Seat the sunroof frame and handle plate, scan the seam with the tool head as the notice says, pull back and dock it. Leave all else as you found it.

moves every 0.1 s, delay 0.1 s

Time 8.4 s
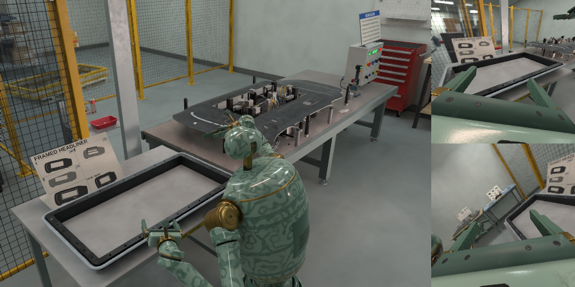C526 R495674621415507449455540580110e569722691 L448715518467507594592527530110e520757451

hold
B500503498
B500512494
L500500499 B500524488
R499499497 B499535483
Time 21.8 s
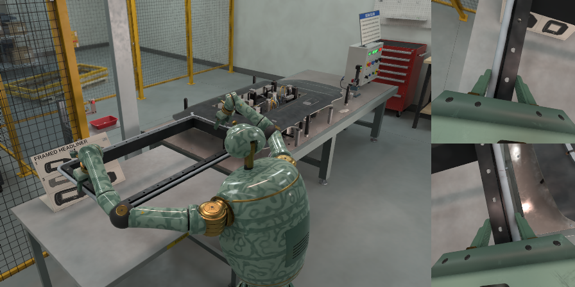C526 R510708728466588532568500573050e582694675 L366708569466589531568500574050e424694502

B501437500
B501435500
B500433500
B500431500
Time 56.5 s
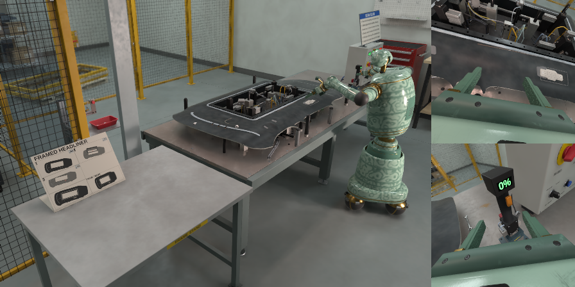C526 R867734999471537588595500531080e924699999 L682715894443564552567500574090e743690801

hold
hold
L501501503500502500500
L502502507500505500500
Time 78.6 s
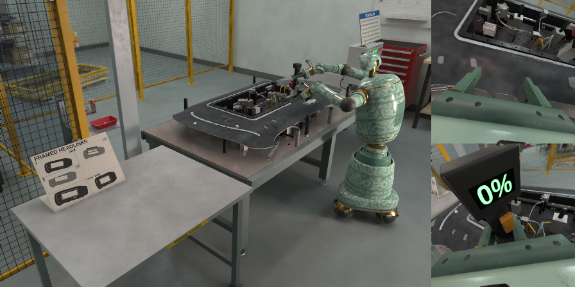C526 R651690925407536509509499600030e766682958 L647716863443564552567500574091e711690772

L502498499500500500500 B507558500
B507560501
B507560501
B507560500
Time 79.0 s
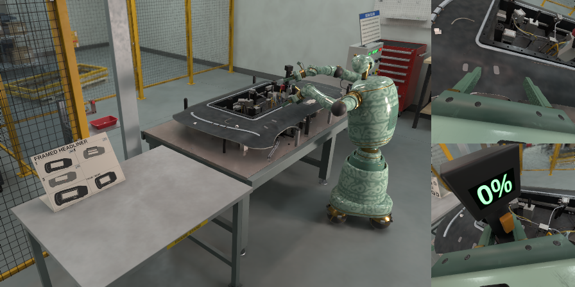C526 R632690908407536509509499600030e747682942 L627716846443564552567500574091e692690755

B507560500
B507559501
B507558501
B507557500
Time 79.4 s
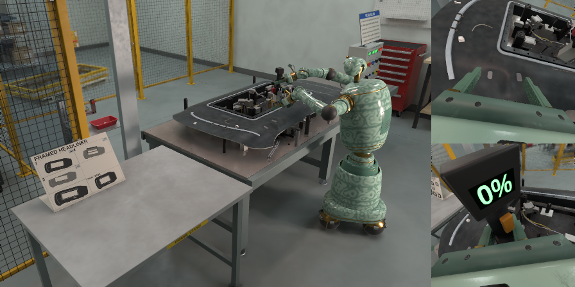C526 R612690890407536509509499600030e726682924 L607716828443564552567500574091e672690737

B506555500
B506552501
B506549501
B505546500
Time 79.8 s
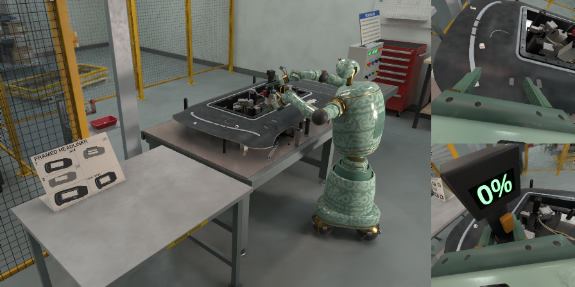C526 R594690874407536508509499600030e708682908 L589716812443564552567500574091e654690721

B505542500
B505538500
B504534501
B503530501
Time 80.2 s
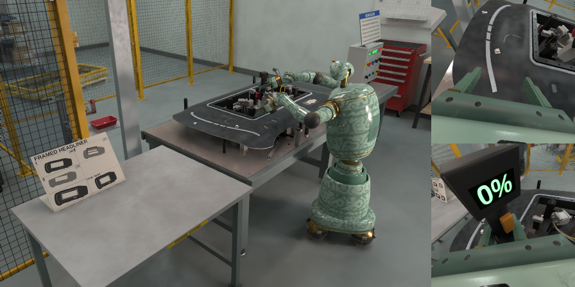C526 R580690862407536508509499600030e694682896 L576716800443564552567500574091e640690709

B503525500
B503520500
B502515500
B501509500
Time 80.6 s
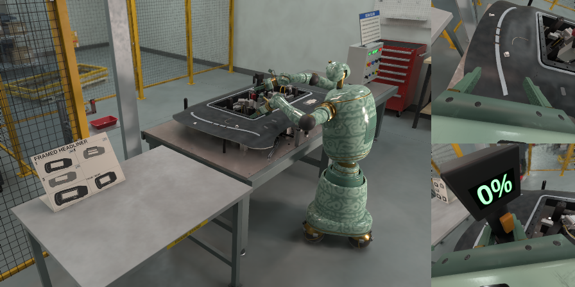C526 R572690855407536508509499600030e685682888 L568716793443564551567500574091e631690701

B500504500
hold
hold
hold
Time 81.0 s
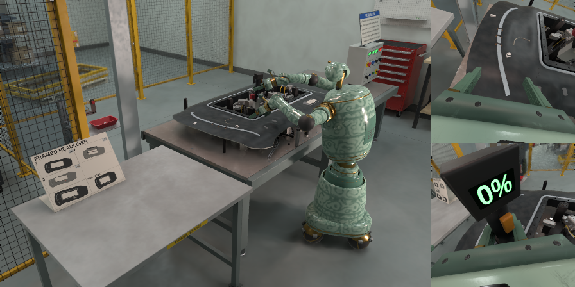C526 R571690854407536508509499600030e683682886 L567715792443564551567500574091e630690699

hold
R502499500
R501502500e499498499
R499507501e500497499
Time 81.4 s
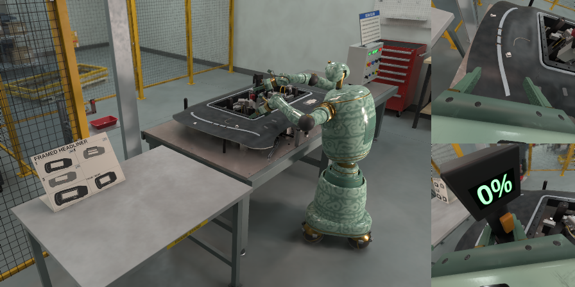C526 R571690854407536508509499600030e683682886 L567715792443564551567500574091e630690699

R497510501500500499500e499502498
R497513501e497507498
R497515502e497508499
R498512503e497508500
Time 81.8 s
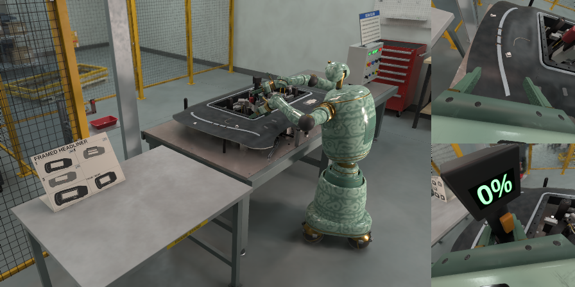C526 R569697855407537508509500600030e682683886 L567716792443564551567500575091e630690699

R501508503500500499500e500505502
R506503505499501499500e502502506
R510500509e505498511
R513498514500502500500e508496515
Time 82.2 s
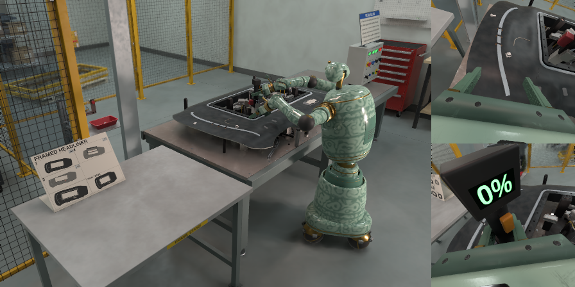C526 R569701856408538509509500600030e682686887 L567716792443564551567500574091e630690699

R515496516501503501500e511494517
R517496516500503501500
R517496516500503500500
R517496517500503500500
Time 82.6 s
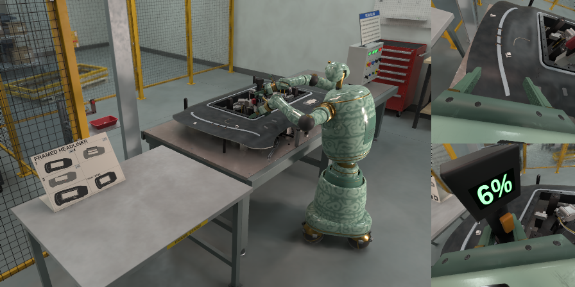C526 R575702864408538512513500599030e687685894 L567715792443564552567500574091e630690699

R517496517500503500500
R517497517500503500500
R516497516500503500500
R516496516500503500500
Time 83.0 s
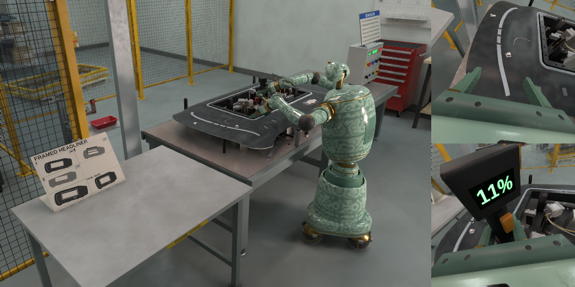C526 R582702872409538517518500598030e692684901 L567715792443564552567500574091e630690699

R517496516500503500500
R517496517500503501500
R517496517500503501500
R517496516500503500500
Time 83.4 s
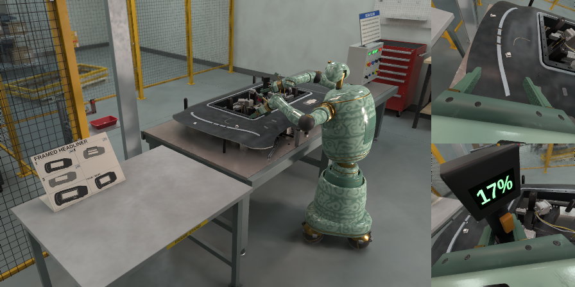C526 R589702879410538521522500598030e697683908 L567715792443564552567500574091e630690699

R517496516500503500500
R516496516500503500500e515494511
R517496517500503500500
R517496517500503500500
